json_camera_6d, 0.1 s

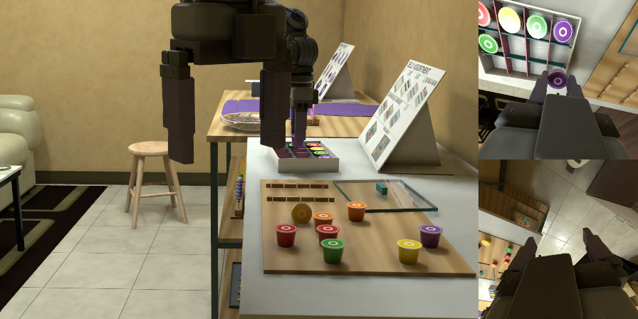R -9 -17 531, -1 97 24, -80 14 -58, 94. L 153 -67 1480, -1 97 24, 9 24 -97, 39. Base. Camera 389, 1 -97 -24
{"right": {"position": [-0.009, -0.017, 0.531], "rotation": [0.598, 0.197, -0.777, -0.802, 0.140, -0.581], "gripper": 0.094}, "left": {"position": [0.153, -0.067, 1.480], "rotation": [0.996, -0.014, 0.085, 0.086, 0.240, -0.967], "gripper": 0.039}, "base": [0.000, 0.000, 0.000]}

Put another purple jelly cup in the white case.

{"right": {"position": [-0.009, -0.017, 0.531], "rotation": [0.598, 0.197, -0.777, -0.802, 0.139, -0.582], "gripper": 0.094}, "left": {"position": [0.161, -0.079, 1.529], "rotation": [0.996, -0.015, 0.085, 0.086, 0.241, -0.967], "gripper": 0.038}, "base": [0.000, 0.000, 0.000]}
